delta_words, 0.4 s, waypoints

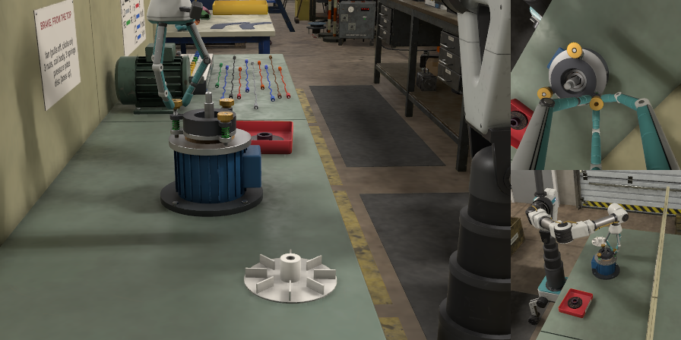R -151 273 1194, 0 100 0, -99 0 -16, 22, tips 0 -16 199, 15 9 199, -15 9 199. Base. Camera 466, 0 32 95, 100 1 0

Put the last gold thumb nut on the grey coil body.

R down 12 close 14t500513496i484490494m517489493 B500500500
